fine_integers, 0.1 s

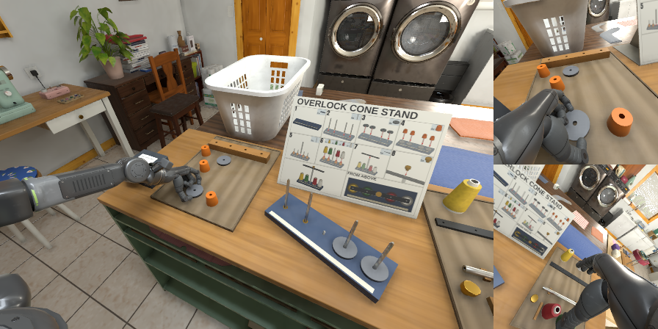R 468 -314 1115, 0 0 -100, 100 0 0, 96, tips 15 -12 123, 21 106 124, 4 106 125, -13 107 122, -28 104 102. L 493 431 811, 8 -46 -88, -99 -17 0, 34, tips 16 -13 112, 15 -81 112, 6 -44 71, -10 -40 63, -21 -39 57. Base. Head 25 35. Camera 116 38 1339, 69 35 -63, 43 -90 -4
46812,-31367,111545,22206,22198,47,9600,1496,-1204,12306,2111,10565,12424,395,10633,12532,-1255,10669,12162,-2815,10436,10222,49322,43061,81136,21259,-17937,5265,3433,1575,-1298,11182,1514,-8079,11207,637,-4383,7124,-961,-4035,6303,-2088,-3922,5714,0,0,0,4417,6036

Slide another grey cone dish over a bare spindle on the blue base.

46891,-31310,111519,22216,22212,46,9600,1492,-1200,12307,2113,10562,12425,393,10631,12533,-1256,10666,12164,-2815,10434,10224,49391,42459,83497,21355,-17851,5323,1977,1567,-1696,11017,1611,-7565,11012,637,-4384,6890,-964,-4041,6068,-2040,-3921,5596,1,1,1,4413,6037
